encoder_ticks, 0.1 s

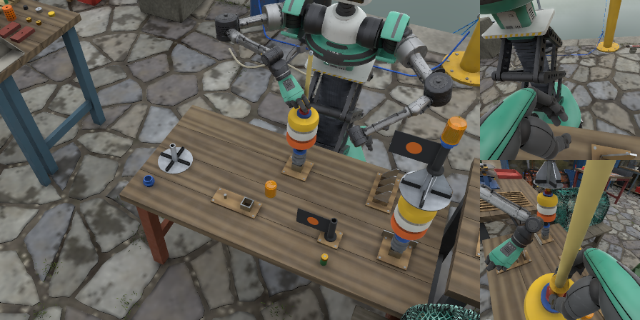R joints 101 49 -79 112 101 -56 30, 462 -4 379, -29 34 -89, 76 65 0, 19, tips 14 29 124, 23 62 125, 7 65 125, -10 41 57, -21 40 52. L joints 97 49 -107 94 116 -104 -96, 370 256 186, -22 41 -89, 87 49 1, 18, tips 15 -30 124, 23 -63 125, 6 -64 125, -10 -40 66, -21 -39 60. Torso joints 192. Base. Camera 1692 352 1523, -58 -30 -76, -44 90 -2
3194,2609,1144,3323,3198,1416,2386,19,14,29,124,23,62,125,7,65,125,-10,41,57,-21,40,52,3153,2601,836,3121,3369,864,954,18,15,-30,124,23,-63,125,6,-64,125,-10,-40,66,-21,-39,60,192,0,0,2048

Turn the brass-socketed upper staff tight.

3250,2639,1095,3448,2954,1414,2809,4,17,46,119,22,54,122,6,56,122,-11,41,56,-21,40,52,3153,2601,836,3121,3369,864,954,18,15,-30,124,23,-63,125,6,-64,125,-10,-40,66,-21,-39,60,191,0,0,2048
